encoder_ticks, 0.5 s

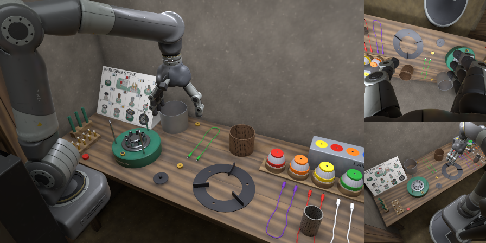R joints 69 2 42 110 -25 82 -147, 440 -201 1226, 0 0 -100, -13 99 0, 131, tips 0 -79 176, 30 75 178, 0 75 178, -30 75 178. Torso joints 835. Base. Camera -260 -648 1764, 69 43 -58, 47 -88 -8
2831,2067,2523,3297,1767,2976,373,131,0,-79,176,30,75,178,0,75,178,-30,75,178,835,0,0,2048

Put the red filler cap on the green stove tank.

2742,2010,2569,3436,1857,2858,356,96,0,-65,176,30,52,178,0,52,178,-30,52,178,835,0,0,2048
